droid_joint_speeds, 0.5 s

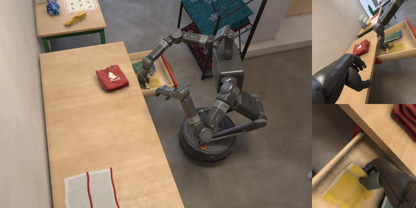R joints 98 25 -111 69 91 -59 25, 587 -146 692, -42 -16 -90, 84 32 -44, 3, tips 18 39 124, 22 58 125, 4 57 125, -12 52 122, -27 54 109. L joints 53 46 -16 123 71 -85 7, 485 185 932, 18 -16 -97, -72 65 -24, 39, tips 15 -19 124, 21 -74 126, 4 -74 126, -13 -74 122, -28 -77 110. Torso joints 172. Base. Camera 651 1399 2383, -6 -62 -78, -100 3 6

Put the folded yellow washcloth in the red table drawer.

[-0.05, -0.05, 0.04, -0.11, 0.03, 0.00, -0.23, 1.00, 0.000, 0.000, 0.000, 0.000, 0.000, 0.000, 0.000, 0.000, 0.000, 0.000, 0.000, 0.000, 0.000, 0.000, 0.000, 0.00, 0.00, 0.00, 0.00, 0.00, 0.00, 0.00, 0.59, 0.000, 0.000, 0.000, 0.000, 0.000, 0.000, 0.000, 0.000, 0.000, 0.000, 0.000, 0.000, 0.000, 0.000, 0.000, 0.000, 0.000, 0.000, 0.000]
